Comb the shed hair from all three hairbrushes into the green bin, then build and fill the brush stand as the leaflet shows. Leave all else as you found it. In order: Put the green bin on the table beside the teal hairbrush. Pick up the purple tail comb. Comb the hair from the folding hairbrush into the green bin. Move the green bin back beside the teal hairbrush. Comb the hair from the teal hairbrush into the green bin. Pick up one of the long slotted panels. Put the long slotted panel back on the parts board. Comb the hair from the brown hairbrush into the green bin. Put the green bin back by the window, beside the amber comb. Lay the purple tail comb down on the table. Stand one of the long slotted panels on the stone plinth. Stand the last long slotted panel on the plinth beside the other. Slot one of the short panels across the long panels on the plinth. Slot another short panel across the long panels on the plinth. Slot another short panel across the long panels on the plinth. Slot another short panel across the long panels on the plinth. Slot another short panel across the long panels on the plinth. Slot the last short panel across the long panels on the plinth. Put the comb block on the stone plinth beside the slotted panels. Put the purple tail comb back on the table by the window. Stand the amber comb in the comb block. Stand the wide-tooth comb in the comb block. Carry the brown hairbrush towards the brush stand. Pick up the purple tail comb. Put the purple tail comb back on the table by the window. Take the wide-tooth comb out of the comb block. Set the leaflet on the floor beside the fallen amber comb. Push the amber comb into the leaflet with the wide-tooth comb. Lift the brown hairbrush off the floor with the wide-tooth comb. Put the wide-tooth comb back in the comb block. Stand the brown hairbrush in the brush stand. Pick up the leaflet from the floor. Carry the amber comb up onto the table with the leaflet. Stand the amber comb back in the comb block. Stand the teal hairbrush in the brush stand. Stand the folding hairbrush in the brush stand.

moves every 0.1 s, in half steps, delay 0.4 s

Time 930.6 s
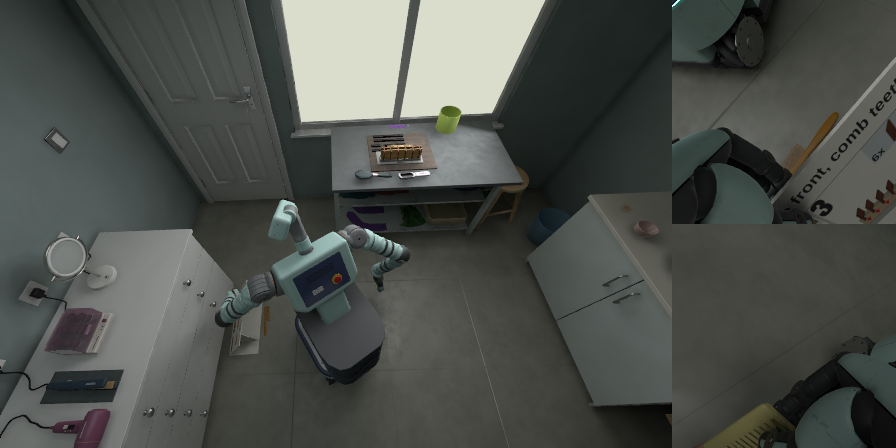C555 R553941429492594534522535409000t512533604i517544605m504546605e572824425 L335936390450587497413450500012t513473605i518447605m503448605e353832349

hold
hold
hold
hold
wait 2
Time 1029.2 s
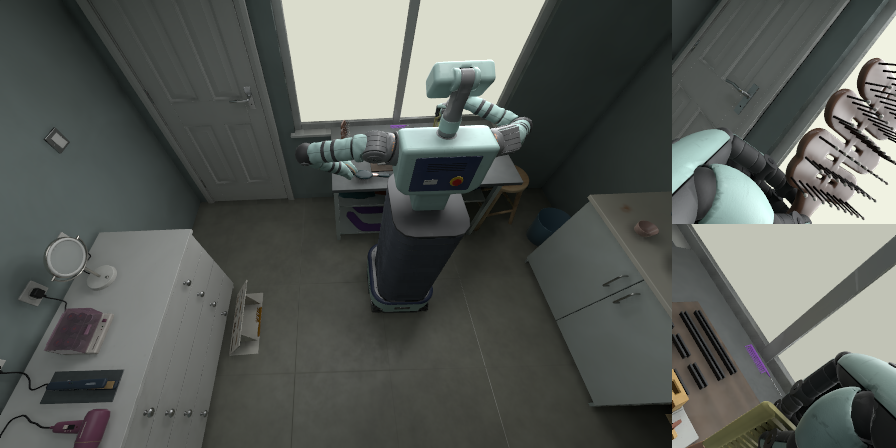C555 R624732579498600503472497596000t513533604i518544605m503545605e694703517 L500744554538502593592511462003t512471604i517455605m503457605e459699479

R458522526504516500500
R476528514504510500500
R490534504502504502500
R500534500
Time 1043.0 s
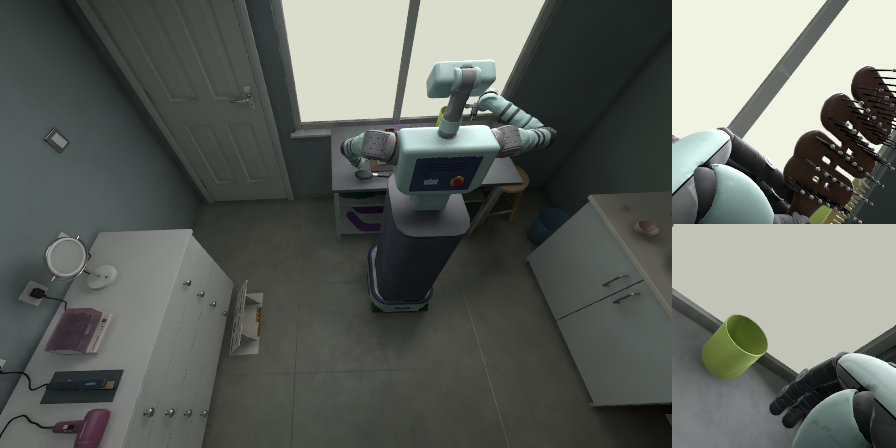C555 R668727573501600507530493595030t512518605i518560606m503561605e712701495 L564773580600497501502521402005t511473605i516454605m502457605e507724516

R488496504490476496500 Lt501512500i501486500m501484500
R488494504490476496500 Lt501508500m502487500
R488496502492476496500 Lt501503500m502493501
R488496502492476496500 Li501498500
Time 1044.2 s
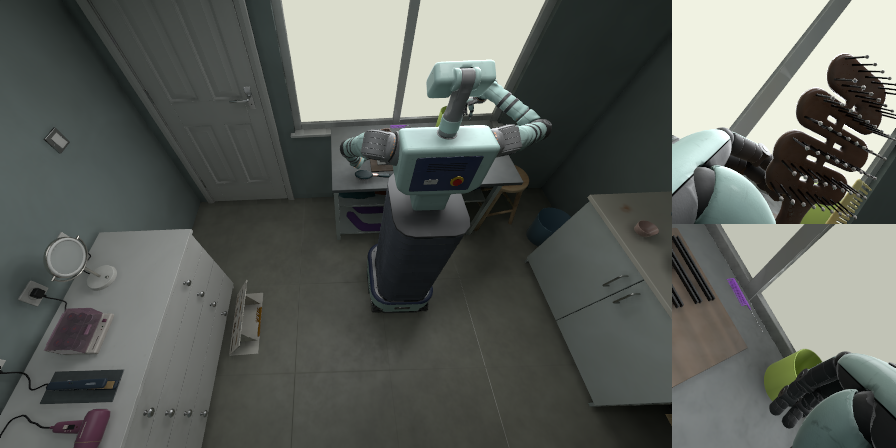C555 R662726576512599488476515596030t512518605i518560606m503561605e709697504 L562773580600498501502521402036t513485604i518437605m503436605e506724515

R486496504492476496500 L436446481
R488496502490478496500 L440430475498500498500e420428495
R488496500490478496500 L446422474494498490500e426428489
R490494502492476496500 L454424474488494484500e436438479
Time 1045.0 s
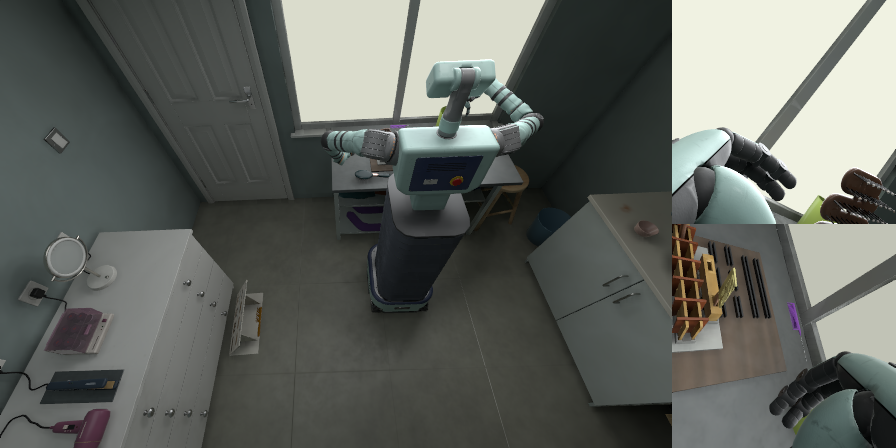C555 R657725578524595480445530578030t512518605i518560606m503561605e703695512 L537758575600495503504518402036t513485604i518437605m503436605e483708512

R490496502492476496500 L470442478472484464500
R490496502492476496500 L472442478472484464500
R490496500492478496500 L474444478474486466500
R492496502492480496500 L476448480476486470500
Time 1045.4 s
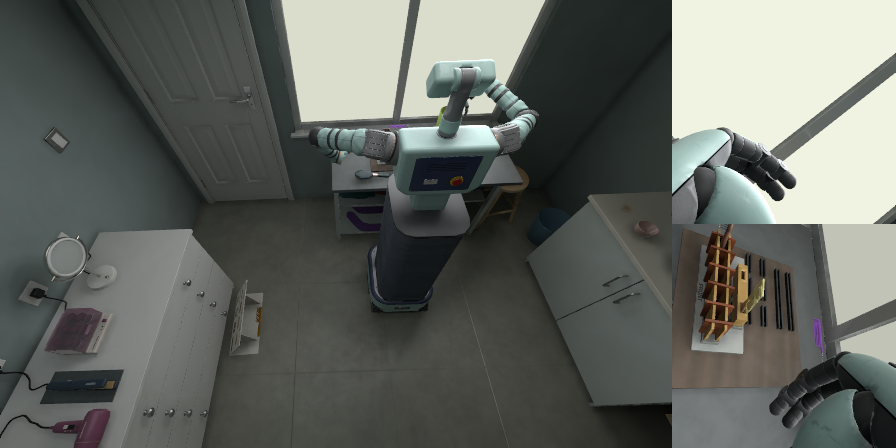C555 R655725578531593479433537564030t512518605i518560606m503561605e699694517 L529744570596475516516498401036t513485604i518437605m503436605e471698504

R494498500494484498500 L484460484482490478500
R496496500496490498500 L490474488490494486500
L496484494496498492500
Le502496506
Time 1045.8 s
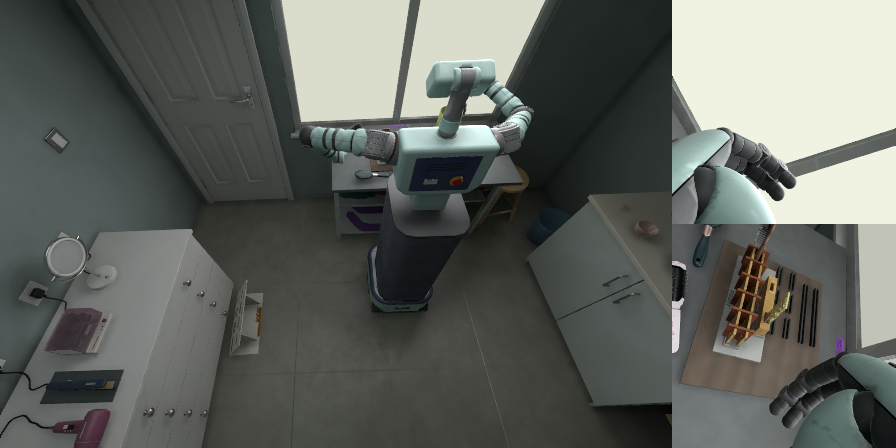C555 R652725579538590479424543548030t512518605i518560606m503561605e695692521 L522731567583457535524472407036t513485604i518437605m503436605e463689495

hold
hold
hold
B499502505
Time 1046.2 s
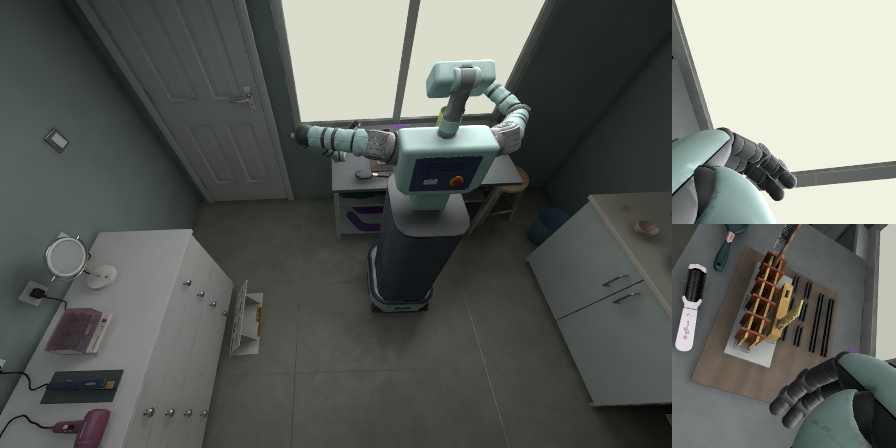C555 R651725580541589479421546540030t512518605i518560606m503561605e692692523 L519725565576451544525460412036t513485604i518437605m503436605e460684491

B498507514
B496511525
B494516535
B493520544
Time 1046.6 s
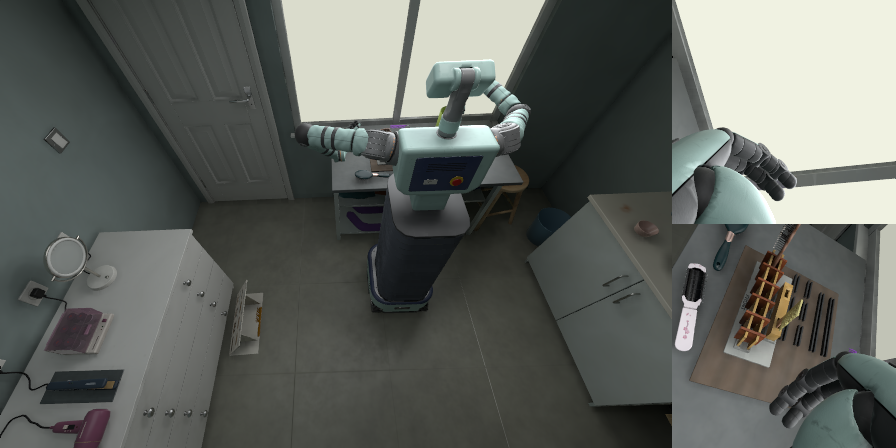C555 R651725580541589479421546540030t512518605i518560606m503561605e692692523 L519725565575451544525460412036t513485604i518437605m503436605e460684491

B491523552
L496498496 B490527560
B489530567
B487532572
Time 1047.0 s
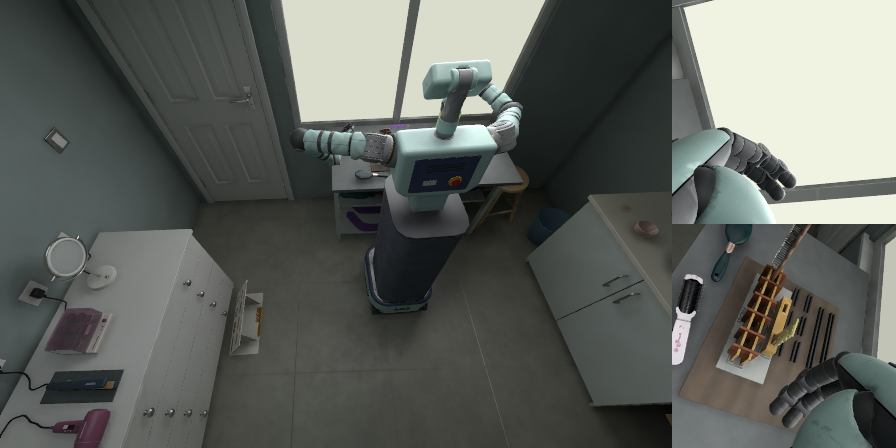C555 R639725582542589482418546535030t512518605i518560606m503561605e682692528 L508725558572451549531460414036t513485604i518437605m503436605e454684480

B486534576
B486535578
B486535579
B486534578
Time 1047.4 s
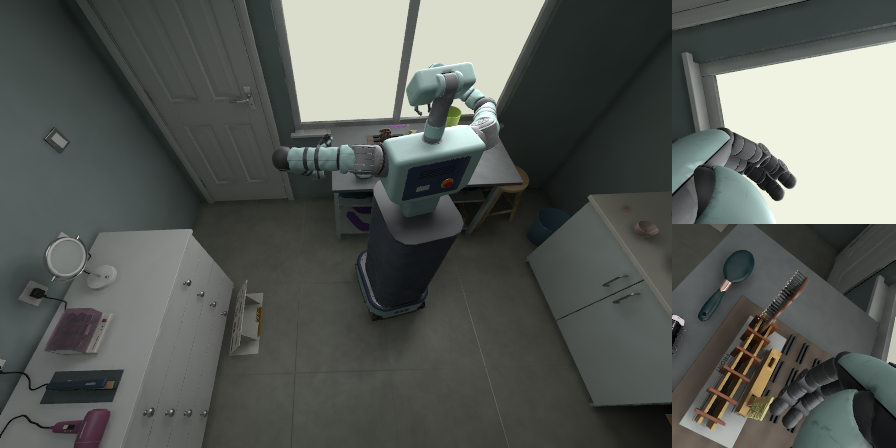C555 R603725584545589489413546519030t512518605i518560606m503561605e656692539 L478725537562451561546460421036t513485604i518437605m503436605e440684451

B486534577
B487533574
B488531569
B489528563
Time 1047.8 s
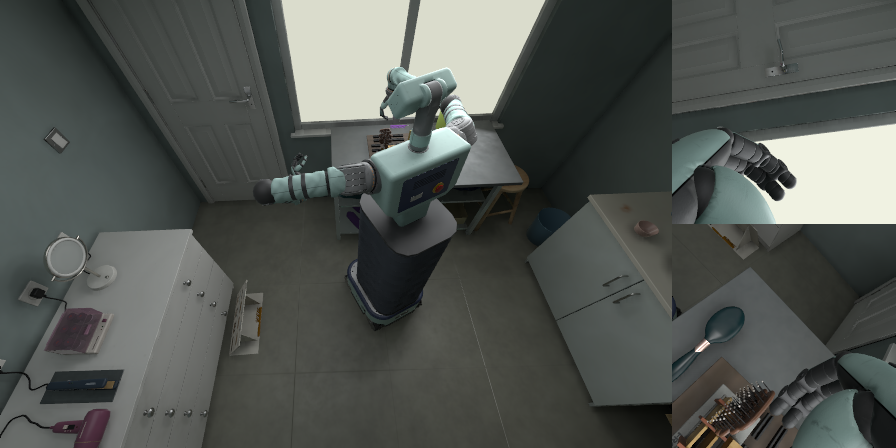C555 R557725576546589500411546498030t512518605i518560606m503561605e620692545 L447725501546451574563460434036t513485604i518437605m503436605e430684408

B490525556
B491522549
B493518540
B495514530
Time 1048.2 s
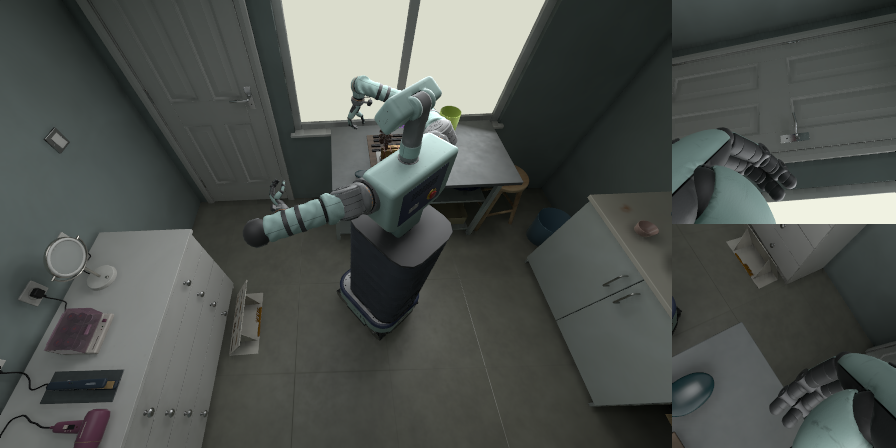C555 R516725559545589511414546479030t512518605i518560606m503561605e584692543 L426725461528451582577460450036t513485604i518437605m503436605e430684367

B497509520
B499504510
B500501504
B502500507
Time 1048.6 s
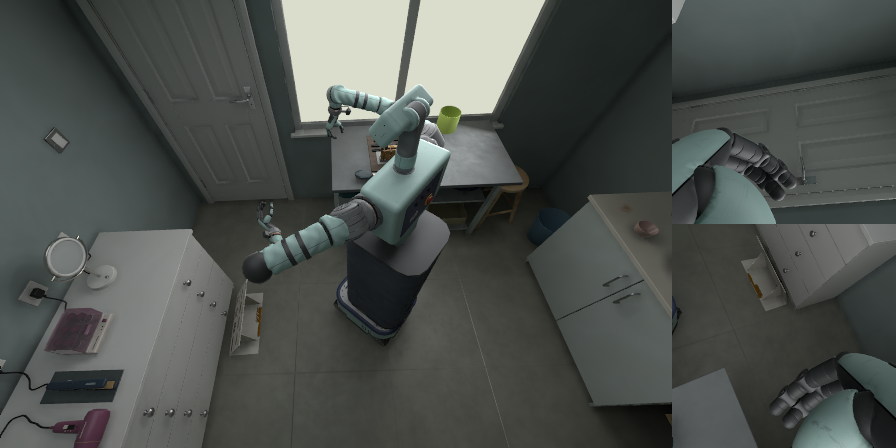C555 R491724542543589518418546466030t512518605i518560606m503561605e561692537 L417725432516451586583460462036t513485604i518437605m503436605e436684340

B505499513
B507499520
B509500527
B511500533
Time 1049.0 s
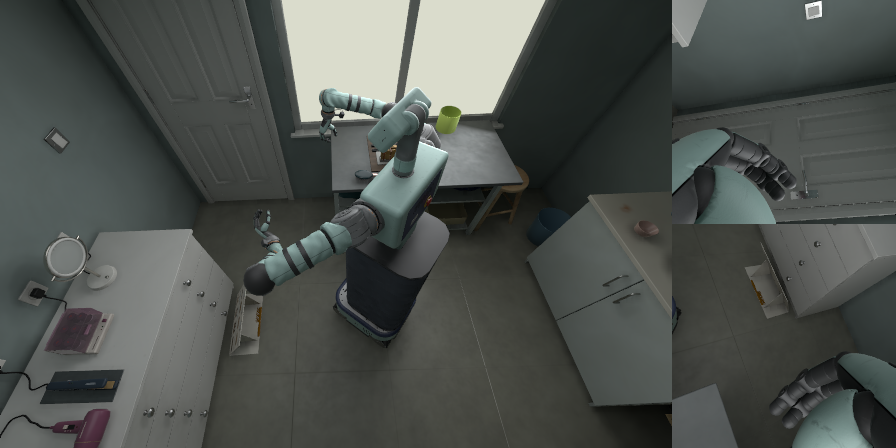C555 R485725538542589519420546462030t512518605i518560606m503561605e555692535 L416725424512451586585460465036t513485604i518437605m503436605e438684333

B513500539
B515500545
B517499551
B519499556
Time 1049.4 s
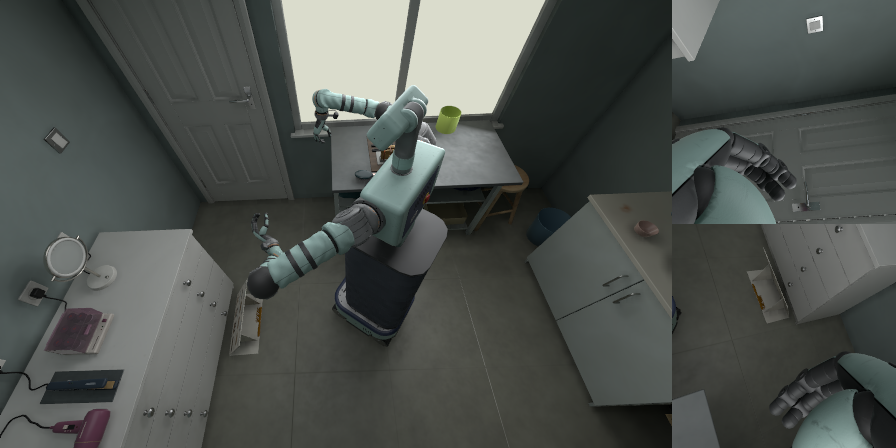C555 R476725536541589521422546458030t512518605i518560606m503561605e545692538 L413725418507451587587460471036t513485604i518437605m503436605e441684329

B520500561
B522500565
B523500569
B524501573
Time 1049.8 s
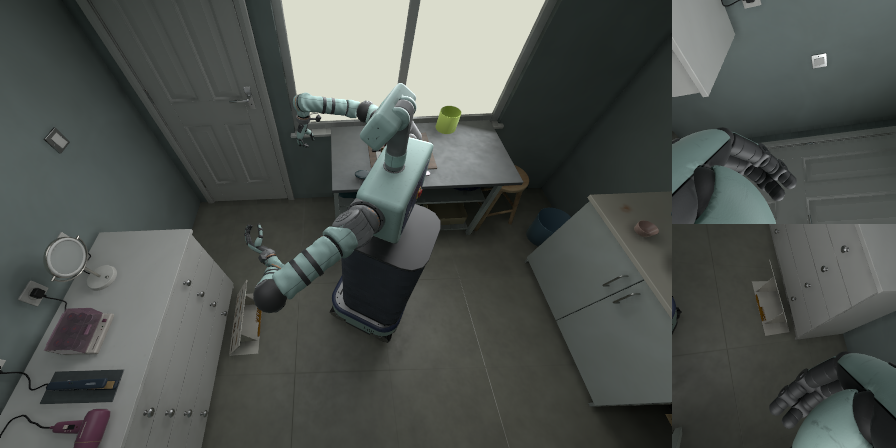C555 R454725529537589527428546447030t512518605i518560606m503561605e523692540 L408725404495451587590460483036t513485604i518437605m503436605e448684319

B525501576
B526500579
B527500581
B527501582
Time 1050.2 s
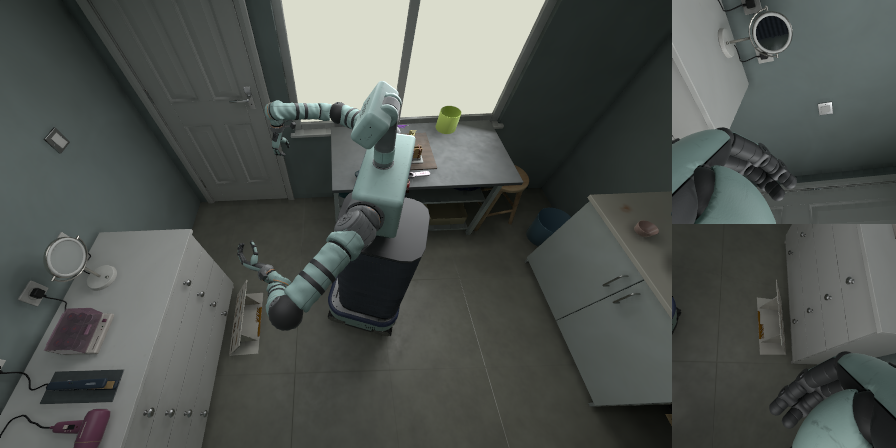C555 R425725515531589534440546434030t512518605i518560606m503561605e491692539 L405725383478451584592460501036t513485604i518437605m503436605e460684307

B527501583
B528501583
B528500583
B527500583
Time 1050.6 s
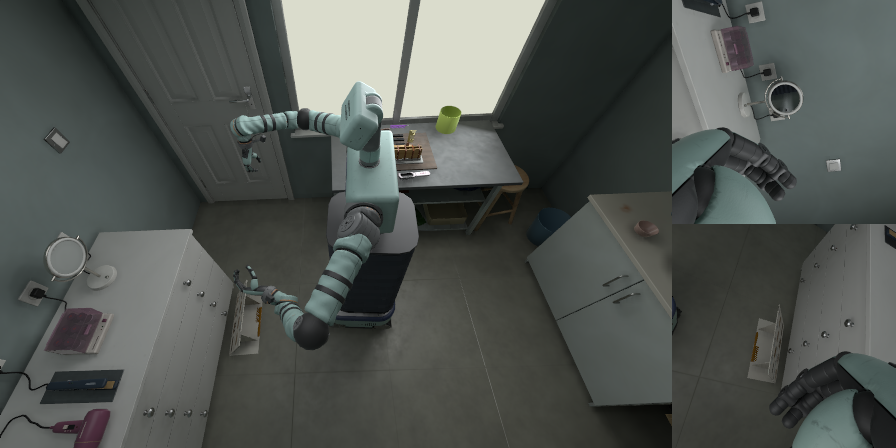C555 R395725489522589540458546422030t512518605i518560606m503561605e453692528 L407725356458451577589460523036t513485604i518437605m503436605e478684296

B527501582
B527501580
B526500578
B525500575
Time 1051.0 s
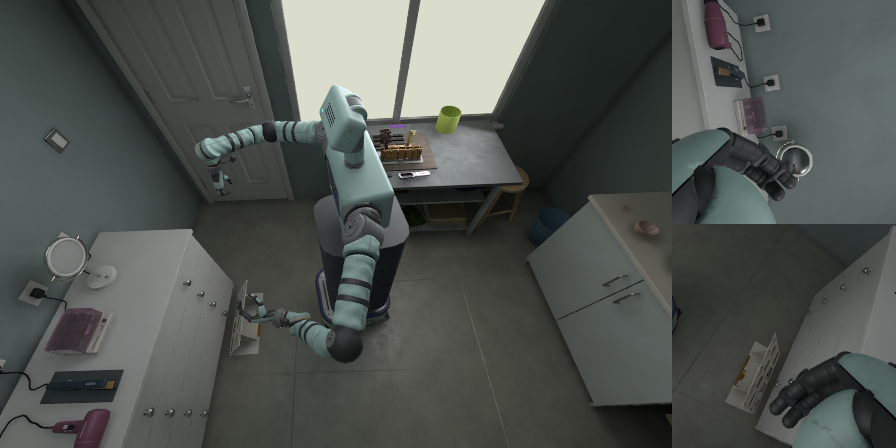C555 R370725455512589545479546414030t512518605i518560606m503561605e416692507 L415725329440451564580460544036t513485604i518437605m503436605e500684289

B524501572
B522501568
B521500564
B520500559
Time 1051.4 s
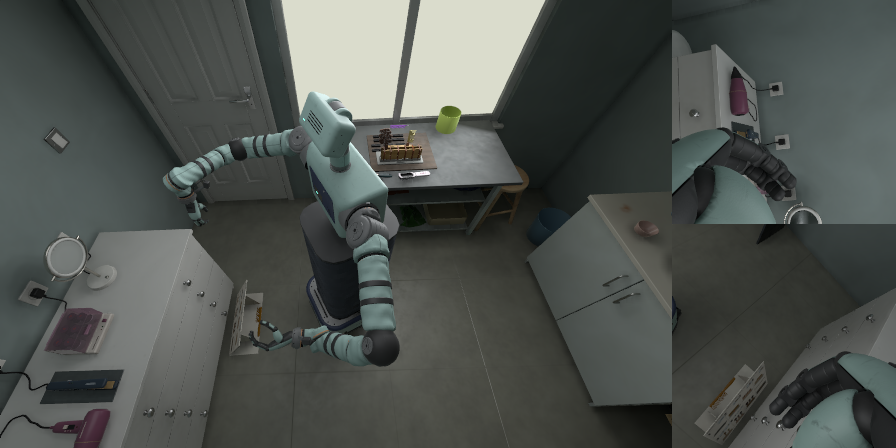C555 R355725417500589546501546411030t512518605i518560606m503561605e387692479 L430725306427451547567460563036t513485604i518437605m503436605e522684288

B518500554
B516500549
B514500544
B512499538
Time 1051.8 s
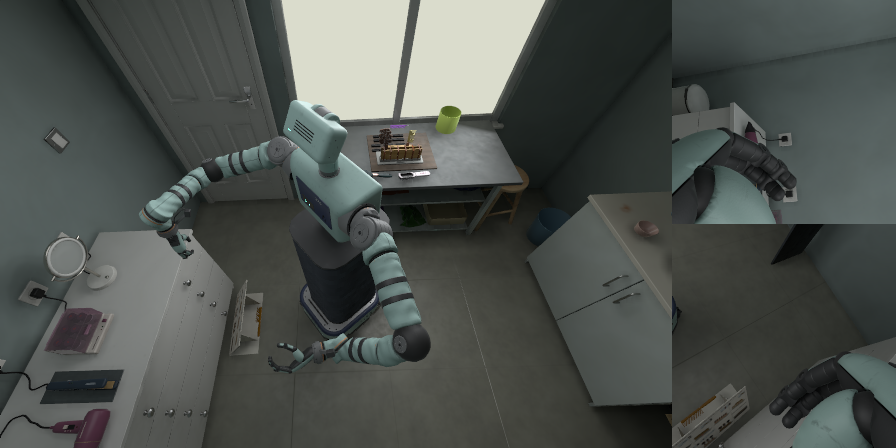C555 R351725382491589545519546413030t512518605i518560606m503561605e368692450 L447725289418451531552460575036t513485604i518437605m503436605e540684291

B510499532
B509500525
B507500518
B504500512
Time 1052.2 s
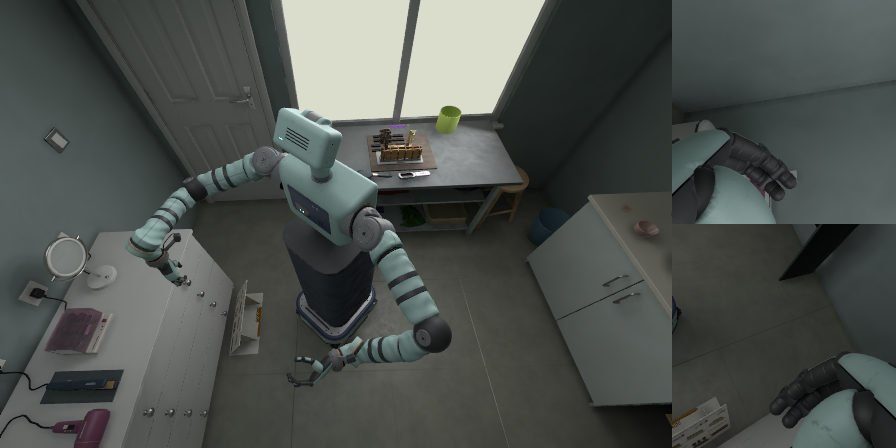C555 R352725357484589543532546417030t512518605i518560606m503561605e359692426 L461725280415451518540460582036t513485604i518437605m503436605e553684296

hold
hold
hold
hold
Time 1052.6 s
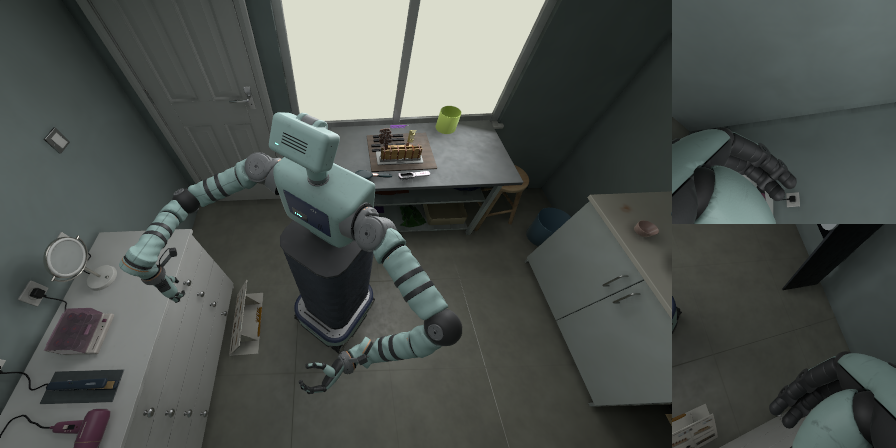C555 R354725343480589542539546420030t512518605i518560606m503561605e355692413 L469725276413451511533460585036t513485604i518437605m503436605e559684299

hold
hold
hold
hold
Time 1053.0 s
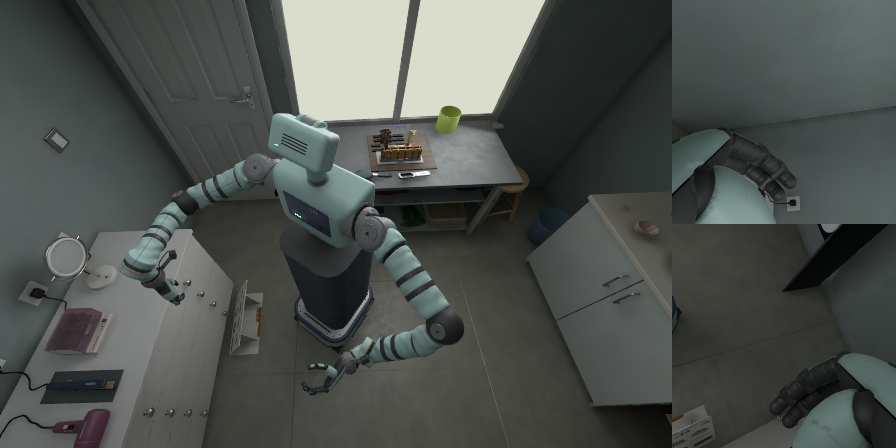C555 R354725342480589541540546420030t512518605i518560606m503561605e355692412 L470725275413451510533460586036t513485604i518437605m503436605e560684300

hold
E494500
E474500
E442500
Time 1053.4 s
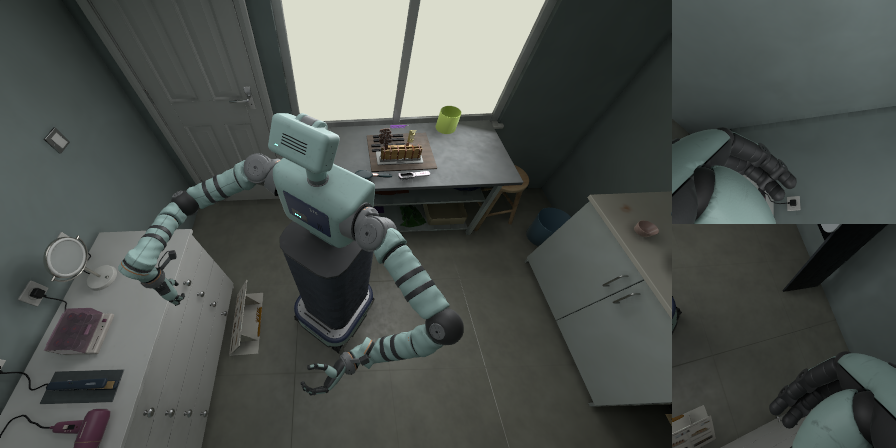C555 R354725342480589541540546421030t512518605i518560606m503561605e355692412 L469725275413451510533460586036t513485604i518437605m503436605e560684300

E409500
E385500
E377500
E386500
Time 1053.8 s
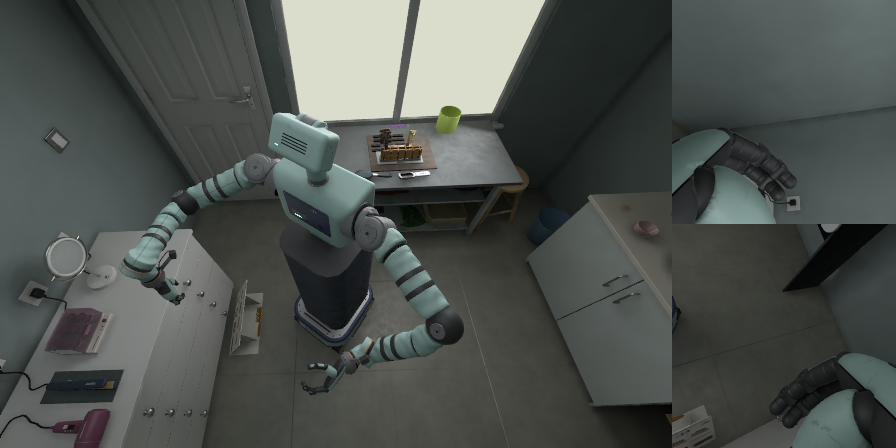C555 R354725342480589541540546420030t512518605i518560606m503561605e355692412 L470725275413451510533460586036t513485604i518437605m503436605e560684300

E411500
E447500
hold
hold
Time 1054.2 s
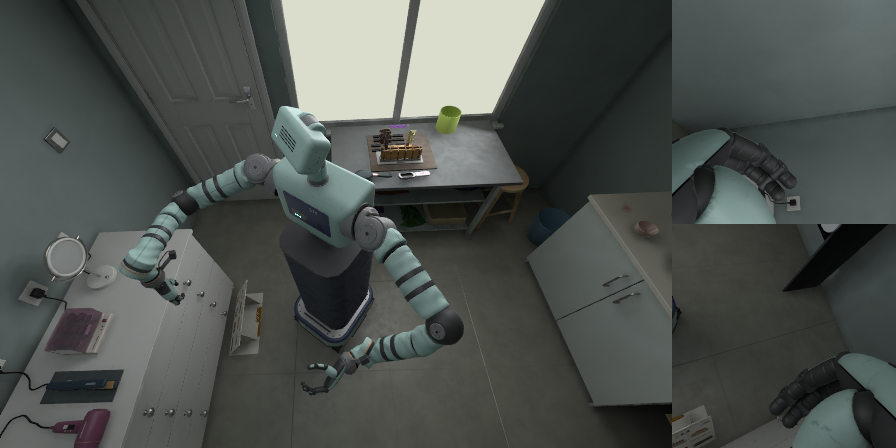C555 R354725342480589541540546421030t512518605i518560606m503561605e355692412 L470725275413451510533460586036t513485604i518437605m503436605e560684300

hold
hold
hold
hold
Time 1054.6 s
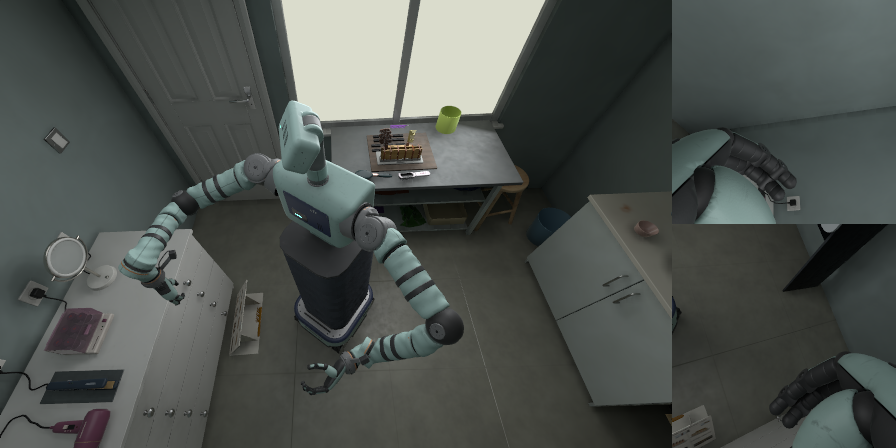C555 R354725342480589541540546420030t512518605i518560606m503561605e355692412 L470725275413451510533460586036t513485604i518437605m503436605e560684300

R501508508500494500500t501497500i500502500m500502500 L495498495507496505500
R502520514500488500500t501495500i500505500m500505500 L488498484517492511500
R501538522500478500500 L478500470527486518500
R499552530500470500500 L470500459536480526500
R500562536500464500500t500498500 L463500452544476531500
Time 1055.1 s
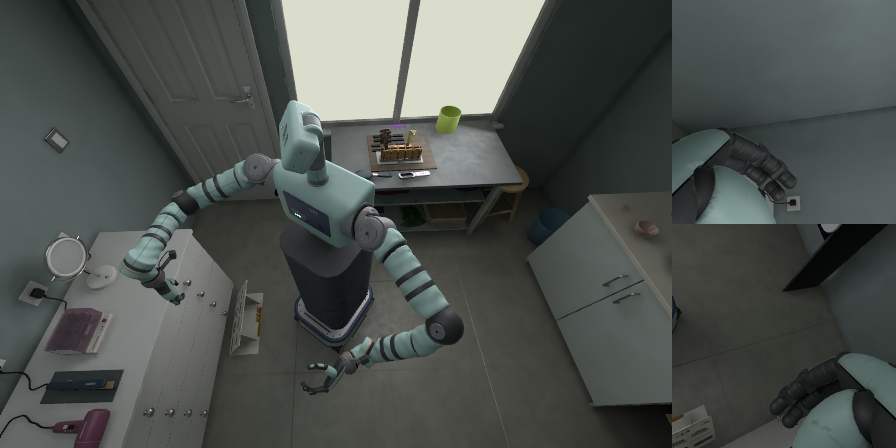C555 R354725342480589541540546421030t512518605i518560606m503561605e355692412 L469725275414451509532459585036t513485604i518437605m503436605e560684300

R502566539500462500500 L461498449547474534500
R502566539498462500500 L461498449549472534500
R502566539500462500500e517552531 L460498447551472534500e453532491
R502568539500462500500 L460496447551474534500e449526490
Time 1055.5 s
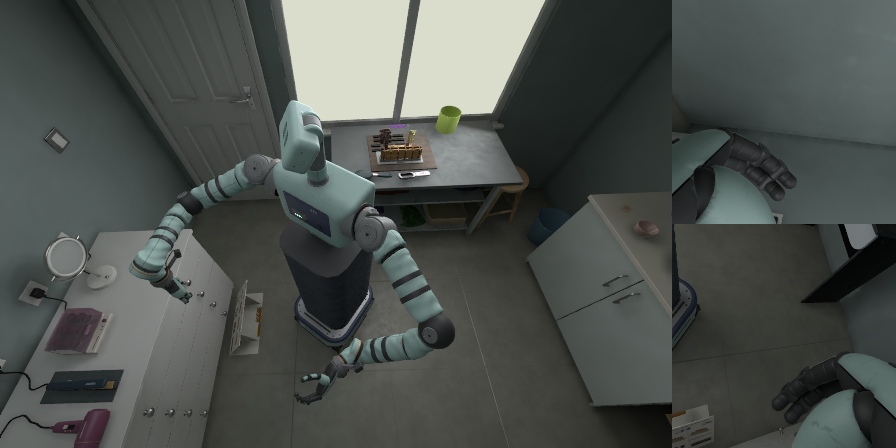C555 R354735347472589537554546430039t513514605i518565606m503565605e356697416 L464725266423438487531446578036t513485604i518437605m503436605e556690298

R500570540500462500500 L461496449551474534500e449524492
R500570540500464500500 L468498459551474534500
R498572540500470500500 L474500474549474534500
R497576544502474502500 L483502491549474534500
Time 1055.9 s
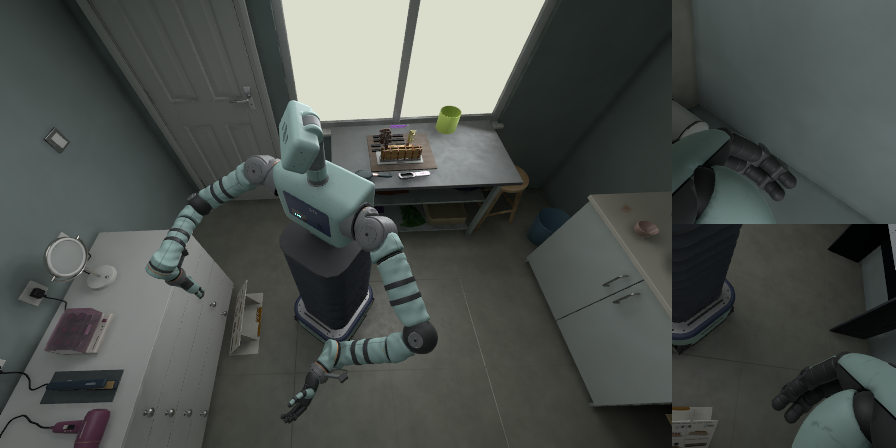C555 R354750355463589527572546448040t513513605i518565606m503566605e358708424 L456725253447432449534428561036t513485604i518437605m503436605e547698297

R497578546500476502500 L493506507549474536500
R495578546500478502500 L498508514549474536500
R495580546500480502500 L499510516549474534500
R495580544500480502500 L499510516549474534500e477520506
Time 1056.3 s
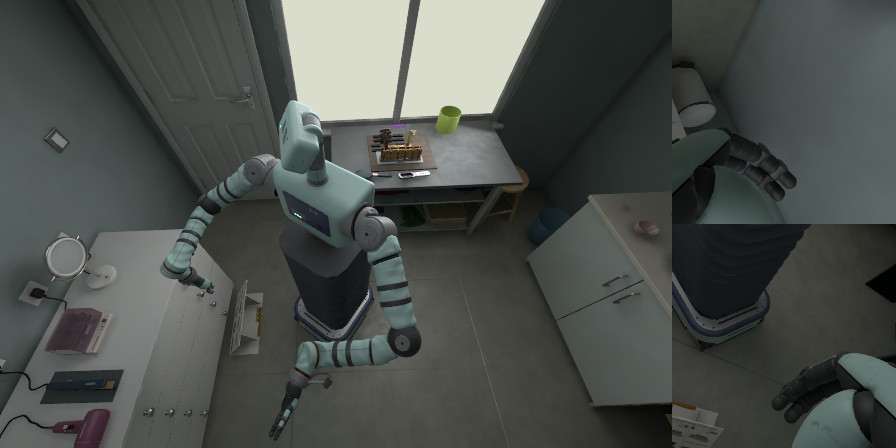C555 R353767363458589516583546468040t513513605i518565606m503566605e363718431 L451726244476447419544419539036t513485604i518437605m503436605e538704296

R495580544500480502500 L499508516547474534500
R495578544502478502500 L500508514547474536500
R495578544500478502500 L502508512549474536500
R495578544499480504500 L504508513549474534500
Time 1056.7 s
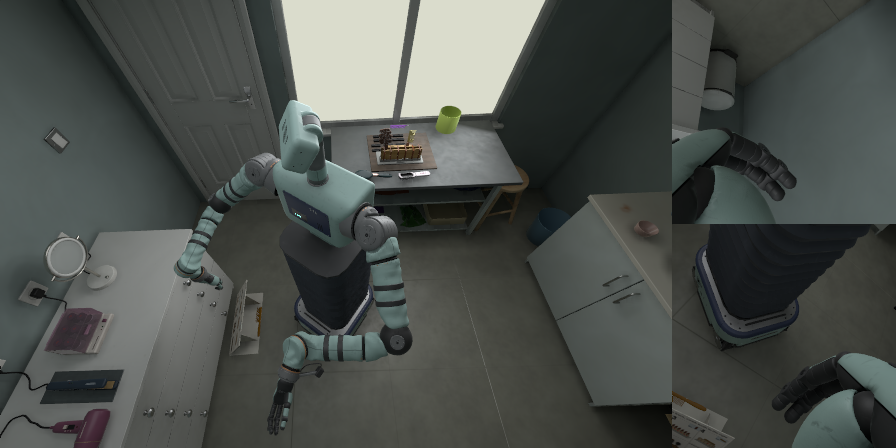C555 R351785373454589509587546482040t513513605i518565606m503566605e368725439 L451730246504479402560422519036t513485604i518437605m503436605e533710298

R495574544499482504500 L504508511547474534500
R497558534500484502500 L504504511547474534500
R498540524500488502500e516514499 L504500513549476536500
R500520514 L506496511549476534500
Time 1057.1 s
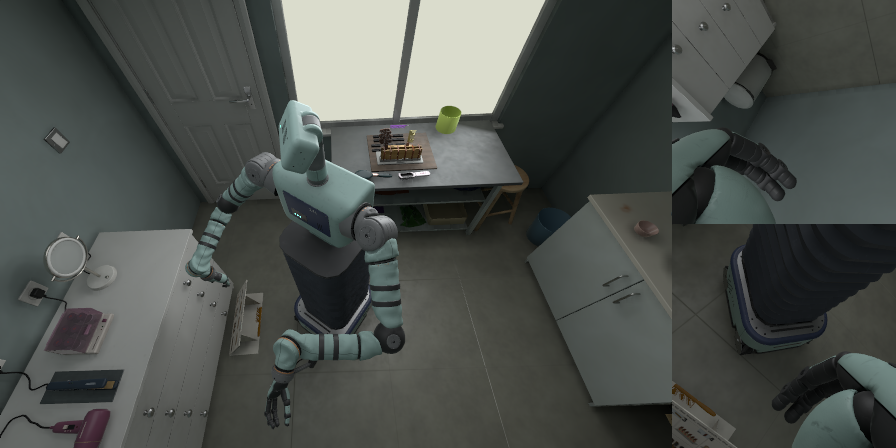C555 R350804382453588502588547496040t513513605i518565606m503566605e374731443 L451734249524520405577436506036t513485604i518437605m503436605e529714300

R501506506500498500500 L508492511549476534500
L508488511547476534500
L508488511550474532500
L508488511550476532500
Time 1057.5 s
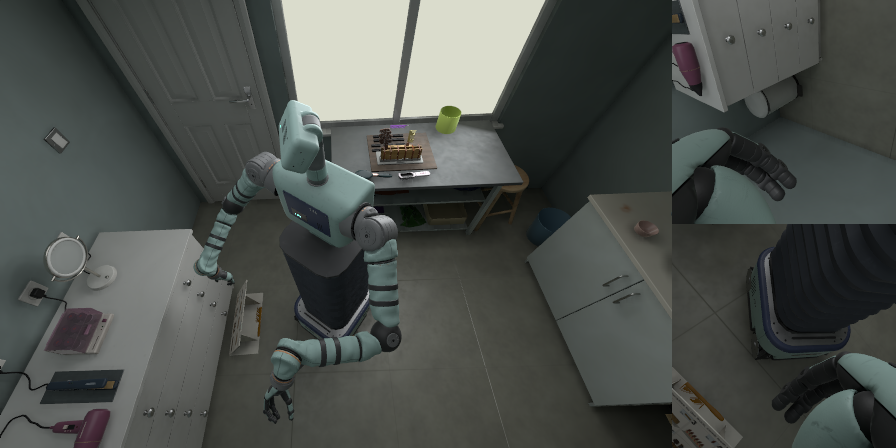C555 R348815388452588497587548505040t513513605i518565606m503566605e378734444 L452736252530555422589454502036t513485604i518437605m503436605e527717301

L510488512549476534500
L510490512548478532500
L510492512542480529500
L507494507531484521500
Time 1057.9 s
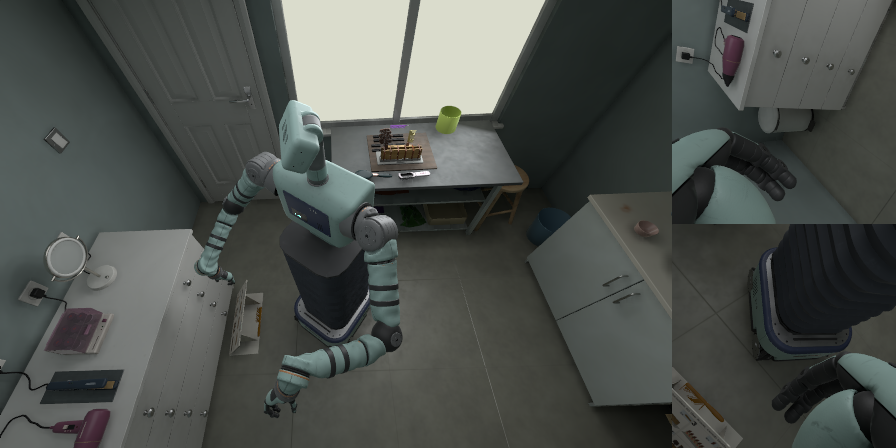C555 R348817389452588497587548506040t513513605i518565606m503566605e379735444 L453736256522588459597479508036t513485604i518437605m503436605e528717301

L505496505520490513500
L503496505511494506500
L502498502504498503500
hold
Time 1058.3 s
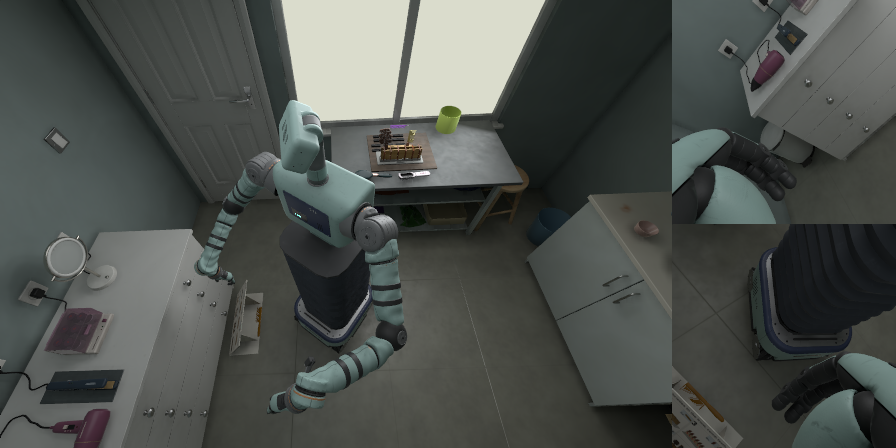C555 R348817389452588497587548506040t513513605i518565606m503566605e379735444 L454734259504600493598497520036t513485604i518437605m503436605e531717302

L502496502
hold
hold
R502496500
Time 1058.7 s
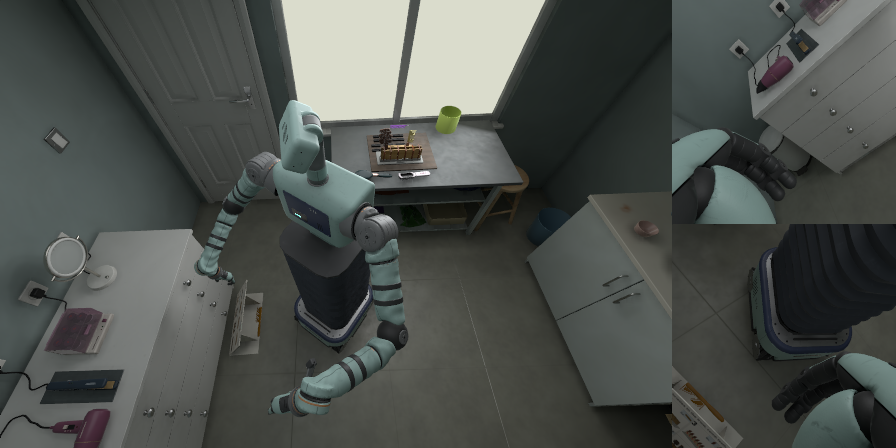C555 R348817389452588497587548506040t513513605i518565606m503566605e378735444 L454735260500600501597500524036t513485604i518437605m503436605e532718302

hold
R502498500
R502498500
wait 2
L502500502
R502504502e498506500 L502504502e505500495
R502512502e496514499 L502512502e509502491
R502520500e494520499 L502520500e510510489
